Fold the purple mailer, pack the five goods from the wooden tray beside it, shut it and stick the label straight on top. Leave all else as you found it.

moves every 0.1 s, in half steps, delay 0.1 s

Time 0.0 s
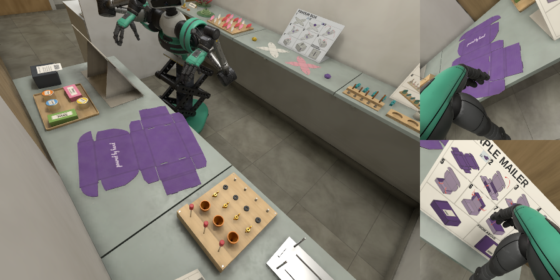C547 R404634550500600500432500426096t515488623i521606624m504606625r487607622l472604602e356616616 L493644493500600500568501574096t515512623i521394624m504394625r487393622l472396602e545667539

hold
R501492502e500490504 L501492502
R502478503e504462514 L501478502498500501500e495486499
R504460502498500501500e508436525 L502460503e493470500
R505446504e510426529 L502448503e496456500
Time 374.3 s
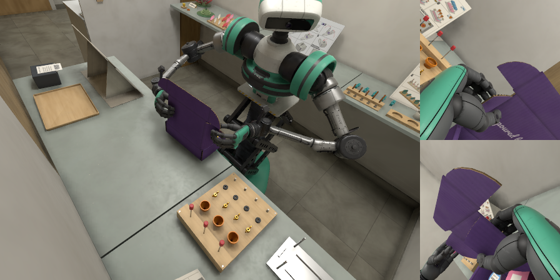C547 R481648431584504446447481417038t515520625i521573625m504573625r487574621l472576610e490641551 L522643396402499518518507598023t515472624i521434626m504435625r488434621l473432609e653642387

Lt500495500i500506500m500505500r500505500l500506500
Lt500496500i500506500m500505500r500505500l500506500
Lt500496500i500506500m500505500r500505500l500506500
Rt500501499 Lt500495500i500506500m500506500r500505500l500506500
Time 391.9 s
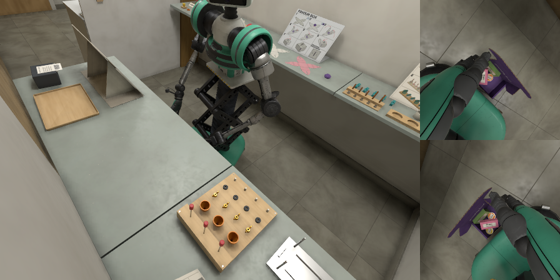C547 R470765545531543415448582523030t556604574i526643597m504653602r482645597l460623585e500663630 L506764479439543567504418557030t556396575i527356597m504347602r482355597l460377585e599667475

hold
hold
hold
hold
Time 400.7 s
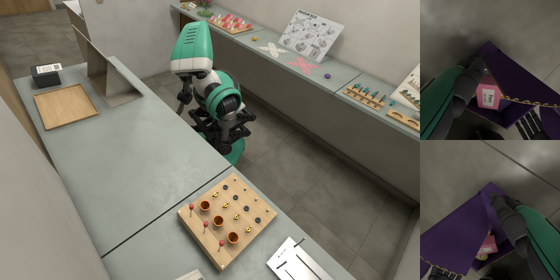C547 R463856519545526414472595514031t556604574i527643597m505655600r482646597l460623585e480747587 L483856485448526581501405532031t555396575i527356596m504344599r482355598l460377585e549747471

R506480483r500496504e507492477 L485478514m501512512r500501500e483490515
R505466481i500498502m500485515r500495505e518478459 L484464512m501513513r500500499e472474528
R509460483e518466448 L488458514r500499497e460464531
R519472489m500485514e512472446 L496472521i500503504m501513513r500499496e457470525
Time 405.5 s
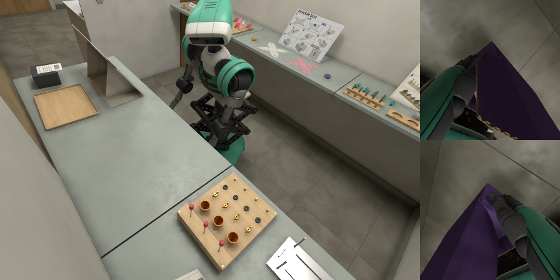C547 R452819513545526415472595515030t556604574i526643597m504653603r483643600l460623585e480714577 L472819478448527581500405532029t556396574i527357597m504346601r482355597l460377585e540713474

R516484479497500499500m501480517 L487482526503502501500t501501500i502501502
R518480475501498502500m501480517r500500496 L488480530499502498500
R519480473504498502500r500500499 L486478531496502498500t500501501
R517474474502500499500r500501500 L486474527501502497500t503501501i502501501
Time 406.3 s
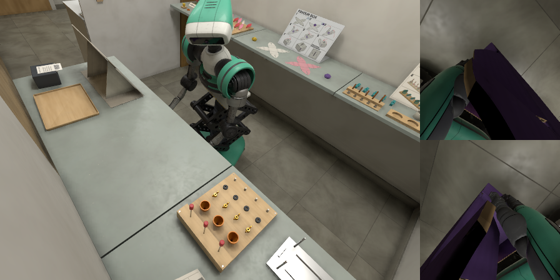C547 R453812510545538419471592526030t556604574i526644596m504654601r482645596l460623585e486715587 L471812480451538578490408539030t557397575i528357597m504347603r482355597l460377585e552715477

R508456482497500483500r500501500 L486454515516502495500t499500500i501501500e510496473
R509454481496500481500i501499502r501499502 L488454514516502495500m500520517e506496475
R509456481494500482500r501499502 L489454516519502496500i500500499
R508464482494498485500m500479518r500500499 L489464516515500498500i500500499
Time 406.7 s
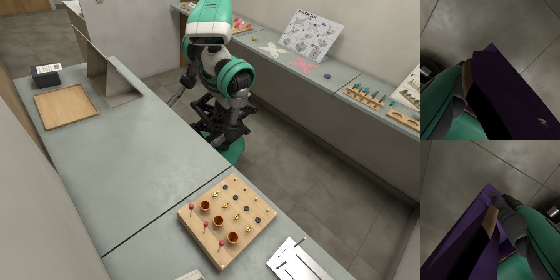C547 R453803510547538420479593532031t556604574i527644596m505654601r482646597l460623585e485714592 L470803480454538580483408534029t555396575i527357598m504347603r482355597l460377585e556714470

Ri500499501 L489478516513500502500i500500499m500520517
R510490482i500499502r500499501 Li500500497m500519517
Ri500499501m500479518r500499501 L490492518t499499500i501499496
Rm500479518r500500499 Lt501500500i501499496
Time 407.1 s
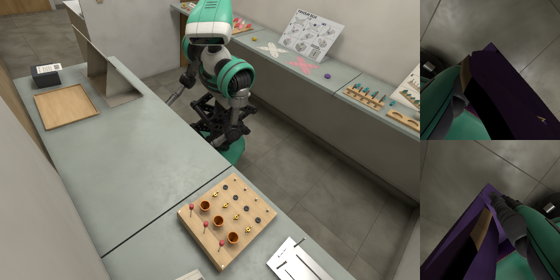C547 R452801510549538421481593532030t556604574i527644597m505653602r482645598l460623585e484713592 L470801480455538581481407533031t555396575i527356596m504346601r482355597l460377585e556714470

Ri500499501 Li500502500m501520518
Ri500500499 Li500501499m501522519
R510492485 L490490518i499500502
R509480483i499501498r500501497e508490490 L487480517i499500503e491490512
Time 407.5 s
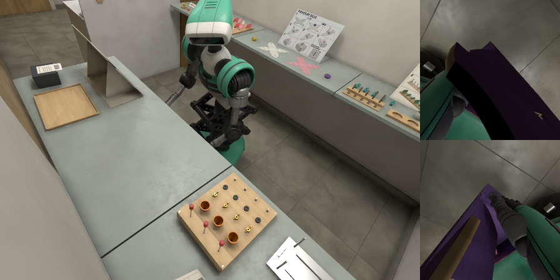C547 R452801510549537421481593532029t556604574i527642599m505652603r483644599l460623585e484713592 L470801480455538581481407533031t555396575i527355593m503345600r482354596l460377585e557714470

R508466482489502497500i499501498m500481516r500501497e513474483 L486464515510500508500i499501504m502522519r500502502e485474518
R507450480r500502496e515456477 L485448514m502523519e483456522
R510442482i500501497m500481516r500502495e516450476 L489440516509500507500i500501502m502523520e485448523
R511438484m500482516r499503494e516448479 L488438519t500500499i500502503r500502502e488448523
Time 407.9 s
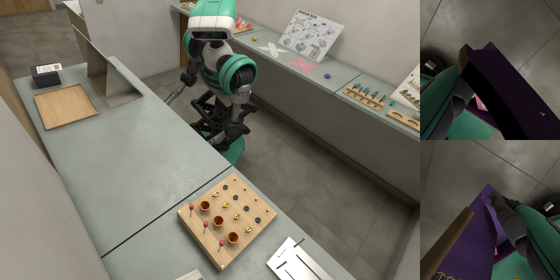C547 R451794509548538421479593531029t556604574i527643598m504653603r482644598l460623585e486709591 L469794479455537581482407533031t555396575i527355595m504346601r482355597l460377585e556709472

R512446486i500501496r499503494e511450480 L490446518i500503503m502523519r500502503e487448522
R512450486i500500498r500500501e509450481 L492450518i500502502m502523519e486450520
R512454486i500502495r500499503e508450479 L492452518t499500500i500502502e486450515
R512456486i500501501r501497504e506450478 L492454518t500500501i499502502r500501501e483450515
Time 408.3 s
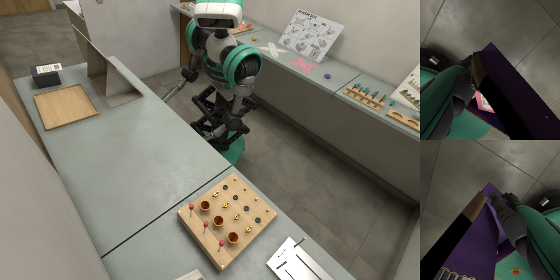C547 R451783509548537421479593531031t556604574i527644594m504655600r482647594l460623585e488698589 L468783479455537581482407533029t555396574i527356596m504347602r483356599l460377585e554698475

R514458485i500502500e505450476 L491456517t501500500e481450516
R512456486i500498505r501498503e506450478 L492456518t500499500i499502502r500500501e483450515
R515456486m500479519r500498502e506450478 L494454517t502500500i499502503r499500500e483450515
R515458486491500493500m500478519r500498503e505450476 L495456519e481448516
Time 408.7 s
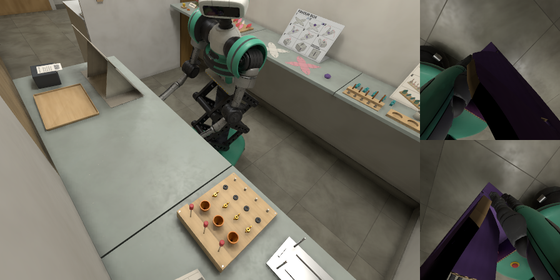C547 R451774509548537421479593531032t556604574i527645595m504655600r482646596l460623585e489687586 L469775479455537581482407533029t555396574i527357596m504347602r483356598l460377585e552687477

R515462486i500498502r500497503e503448473 L495460519509500504500t503501500r500501501e476446514
R515472486m500477519e495448468 L493472520t502501500i499502502r500500499e467446510
R515486486491502493500r501498503e497468472 L493484520i499501502m502521518e471466510
L493494520
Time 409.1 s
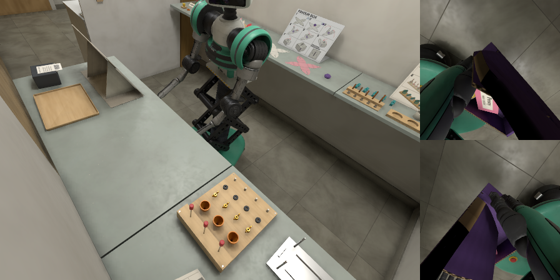C547 R452768509549537421480593531030t556604574i527644596m504653602r482645597l460623585e489677582 L469768479455537581482407533029t556396574i527356597m504347602r482356598l460377585e549676479

Ri500499501
Rr501497503 Lt500499500i499502502m501522519r500499500
Rr501496504
R511492484490500494500m500478518r501497503 Lr500501501
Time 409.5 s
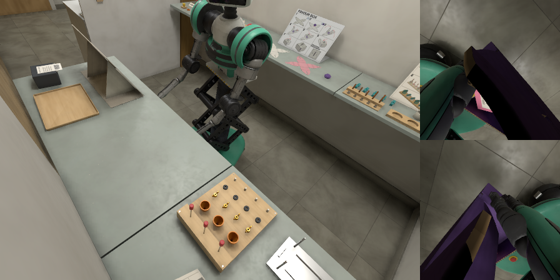C547 R452768509548538421480593532030t556604574i527643597m504653602r482644598l460623585e489675581 L469769480455538581482407533031t556396574i527355596m505346601r482354596l460377585e547675479

Rm500478518r501499501 Lt501500500i499503503
Lt495498500r500500499
Rr500499500 Lt499500500i498504504m501523520r500501501
Lt501500500
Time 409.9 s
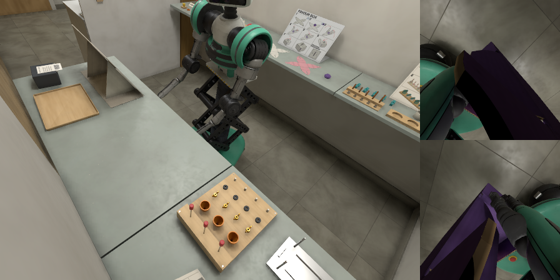C547 R452768509549538421480593532030t556604574i527643597m504653602r482644598l460623585e489675581 L470769480455538581482407533029t554395574i527356596m505346601r482355596l460377585e548675479

R511494484m500478519 Lm501523520
Li499504504
Ri500499501m500479519r501500501 Li499504504
Li499504505
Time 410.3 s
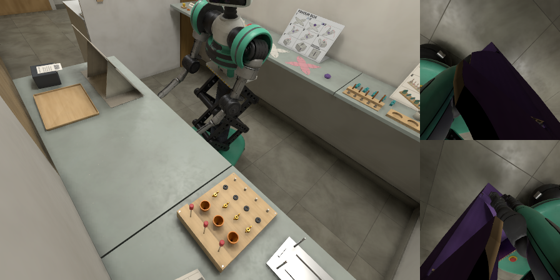C547 R452768510549538421480593532030t556604574i527644596m504654602r482645597l460623585e489675581 L470769480455538581482407533029t555396574i527357596m505347602r482355597l460377585e548675479

Lt502501500i499503504
Rr500498502
Lm500522519
Ri500498502
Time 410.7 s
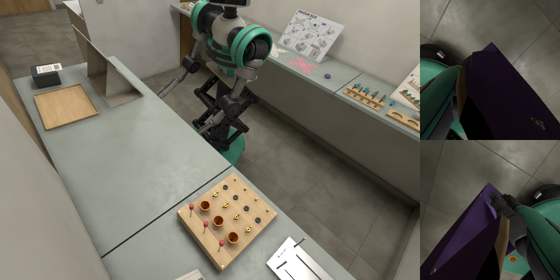C547 R452768510549537421480593532031t556604574i527644596m504654601r483645597l460623585e489675581 L469769480455538581482407533030t555396575i527357597m505347602r482355597l460377585e548675479

Rm500478519 Lm500522518 B499501500
Ri500498503 Lt501500500 B499502501
Rm500478518 B499503501
B499503502
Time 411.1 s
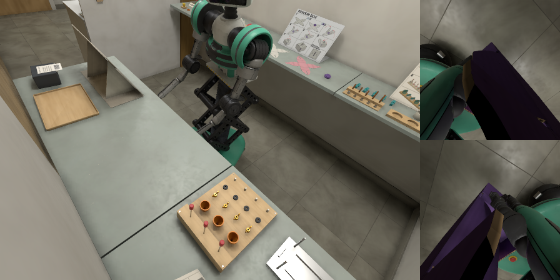C547 R453768509549538421480593532030t556604574i527644596m504654602r482645597l460623585e489675581 L470769479455538581482407533029t556396575i527357597m504347602r482355597l460377585e548675479

Rm500479517r500499502 Lt502500499 B498504502
Rm500478518 B498504502
Ri501499502 Lt503501499 B498505502
R511494484 B497505502
